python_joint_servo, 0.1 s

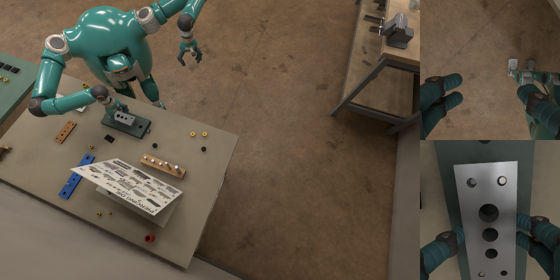R joints 78 49 -60 119 83 -96 -51, 378 -97 928, 0 3 -100, -71 71 2, 50, tips 0 -34 145, 12 33 147, -12 33 147. L joints 98 115 -72 132 -66 91 -49, 288 369 1072, 0 -1 -100, 0 -100 1, 61, tips 0 40 145, 12 -39 146, -12 -39 146. Torso joints 472. Base. Camera 1141 156 1983, -38 13 -92, 38 92 -2
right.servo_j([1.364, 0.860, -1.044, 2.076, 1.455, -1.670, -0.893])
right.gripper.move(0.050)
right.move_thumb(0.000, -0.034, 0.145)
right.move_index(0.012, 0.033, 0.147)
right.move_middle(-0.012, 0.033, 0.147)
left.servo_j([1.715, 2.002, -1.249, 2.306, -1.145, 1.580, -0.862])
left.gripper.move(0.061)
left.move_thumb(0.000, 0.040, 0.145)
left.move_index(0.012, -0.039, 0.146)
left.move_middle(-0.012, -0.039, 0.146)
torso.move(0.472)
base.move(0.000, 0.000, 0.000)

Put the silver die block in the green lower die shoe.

right.servo_j([1.358, 0.859, -1.048, 2.075, 1.448, -1.666, -0.894])
right.gripper.move(0.035)
right.move_thumb(0.000, -0.004, 0.135)
right.move_index(0.012, 0.010, 0.140)
right.move_middle(-0.012, 0.010, 0.140)
left.servo_j([1.714, 2.002, -1.251, 2.306, -1.145, 1.579, -0.863])
left.gripper.move(0.062)
